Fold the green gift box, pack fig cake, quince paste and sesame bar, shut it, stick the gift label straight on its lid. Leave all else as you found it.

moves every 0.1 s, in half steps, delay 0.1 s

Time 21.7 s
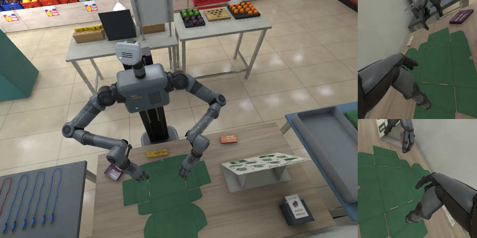C557 R435761322501600498580498440050t517498624i527587622m506544575r487540567e333721377 L501763331500600500567499574096t517513622i529394623m506393625r482393621e555727431

R548532551494526497500t500512488i499490488 L438542458499544501500
R549530550496524496500t500512485i500496494 L438542458499544501500
R549532550497524497500t500509493 L441544458499544501500
R549532550496524499500t500508501i499491498m500500498r500500498 L448552462499540501500
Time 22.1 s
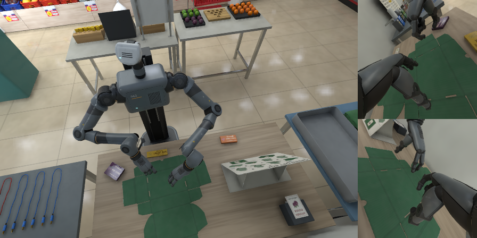C557 R446768334503600495567494426030t517514611i527577609m506544575r487540567e341734381 L487773322500600501588500547096t517513622i529394623m506393625r482393621e546730414

R548532548494524497500t500502497i500499500m500500499r500499500 L455562469500536500500
R548532551496524496500t500503497i500496499m500500499r500500499 L468572478499528499500
R549532553496526496500t501509495i500493498m500500497r500500497 L483580486
R549532550496524499500t500498499i500503501m500500501r500500501 L494570494
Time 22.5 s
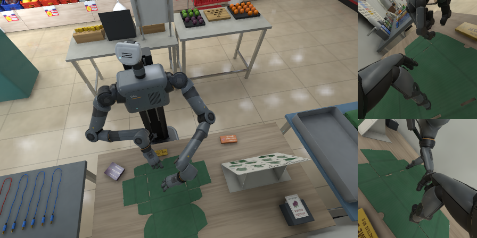C557 R456775344504600491552490415022t517519609i526572608m506544574r487540566e352747386 L478787316500600501597499524096t517513622i529394623m506393625r482393621e535731402

R549534550496524499500t500496499r500500502 L500544500
R549534550496524496500 L501518501
R548534548496524496500i500502500e560528527 L500504500
R546540544496522499500e561522523
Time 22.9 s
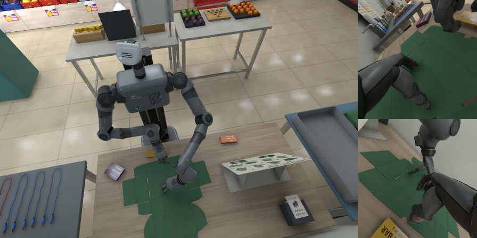C557 R467782355505599487535486407026t517517607i527576609m506544575r487540567e366756393 L478796316500600500597500525096t517513622i529394623m506393625r482393621e531734401

R547546534497516500500e556518520 L500500500
R539556523499510499500e539512517 L500500500
R524564512e519506512
R510556504e506502506
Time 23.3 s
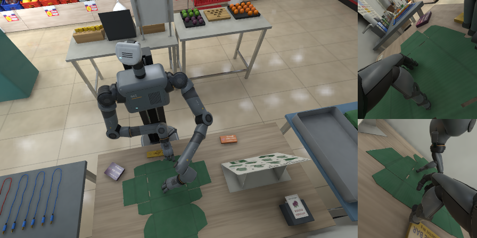C557 R476793362504599484525484404026t517517607i527576609m506544575r487540567e377760397 L478796316500600500597500525096t517513622i529394623m506393625r482393621e531734401

R503526500501500499500
R500506500
hold
hold
